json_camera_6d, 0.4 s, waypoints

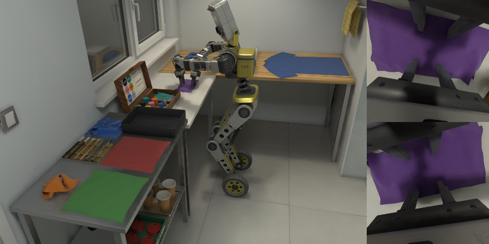R 76 -306 2531, -16 84 52, 26 -47 84, 49. L -5 -311 2552, 19 88 43, -26 47 -84, 49. Base. Camera 959, -5 -88 -48
{"right": {"position": [0.076, -0.306, 2.531], "rotation": [-0.952, -0.269, 0.144, 0.260, -0.470, 0.843], "gripper": 0.049}, "left": {"position": [-0.005, -0.311, 2.552], "rotation": [0.947, -0.045, -0.318, -0.261, 0.470, -0.843], "gripper": 0.049}, "base": [0.000, 0.000, 0.000]}

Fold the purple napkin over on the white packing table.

{"right": {"position": [0.075, -0.304, 2.532], "rotation": [-0.953, -0.269, 0.143, 0.260, -0.470, 0.843], "gripper": 0.049}, "left": {"position": [-0.003, -0.304, 2.556], "rotation": [0.947, -0.045, -0.318, -0.261, 0.470, -0.843], "gripper": 0.049}, "base": [0.000, 0.000, 0.000]}
